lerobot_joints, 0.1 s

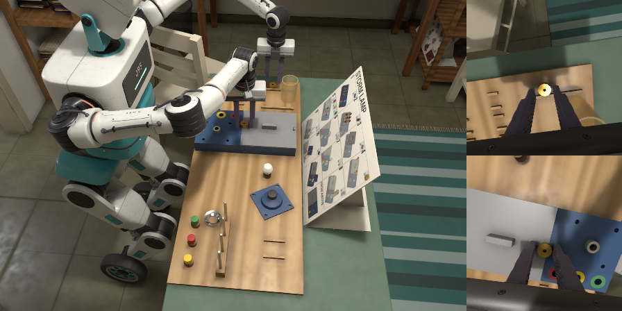R joints 103 -2 -101 76 -75 83 -23, 444 74 75, 0 0 -100, -99 -16 0, 34. L joints 114 51 -124 87 106 -77 125, 507 344 51, 0 0 -100, 100 10 0, 34. Torso joints 256. Base. Camera 604 -866 1049, -13 63 -77, 98 19 -2
{"right_j1.pos": 103.2, "right_j2.pos": -2.2, "right_j3.pos": -100.9, "right_j4.pos": 75.9, "right_j5.pos": -74.5, "right_j6.pos": 82.5, "right_j7.pos": -23.3, "right_grip.pos": 27, "left_j1.pos": 113.8, "left_j2.pos": 51.3, "left_j3.pos": -123.5, "left_j4.pos": 87.4, "left_j5.pos": 105.5, "left_j6.pos": -76.9, "left_j7.pos": 125.4, "left_grip.pos": 26, "t1.pos": 256.2, "forward.pos": 0.0, "left.pos": 0.0, "turn_left.pos": 0.0}

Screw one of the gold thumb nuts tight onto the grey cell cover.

{"right_j1.pos": 101.6, "right_j2.pos": -1.8, "right_j3.pos": -98.8, "right_j4.pos": 76.1, "right_j5.pos": -76.8, "right_j6.pos": 84.0, "right_j7.pos": -51.4, "right_grip.pos": 27, "left_j1.pos": 113.8, "left_j2.pos": 51.3, "left_j3.pos": -123.5, "left_j4.pos": 87.4, "left_j5.pos": 105.5, "left_j6.pos": -76.9, "left_j7.pos": 125.4, "left_grip.pos": 26, "t1.pos": 256.2, "forward.pos": 0.0, "left.pos": 0.0, "turn_left.pos": 0.0}
